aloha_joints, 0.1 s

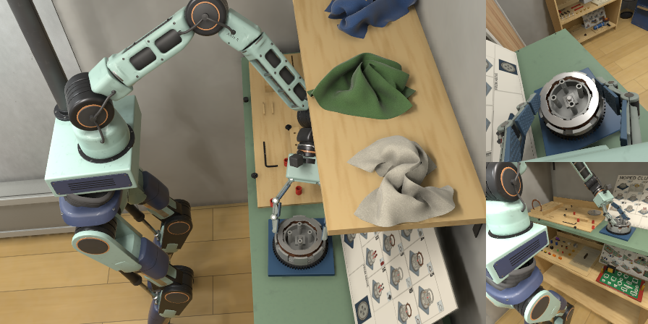R joints -13 57 -30 92 -34 53 -53, 497 -279 932, -24 -76 -61, -95 30 0, 105. Torso joints 398. Base. Camera 412 -1011 2109, -2 63 -77, 99 -8 -9
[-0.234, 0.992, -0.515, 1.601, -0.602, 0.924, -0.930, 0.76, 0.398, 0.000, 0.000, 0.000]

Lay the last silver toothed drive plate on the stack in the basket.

[-0.238, 0.998, -0.517, 1.597, -0.604, 0.931, -0.929, 0.87, 0.398, 0.000, 0.000, 0.000]
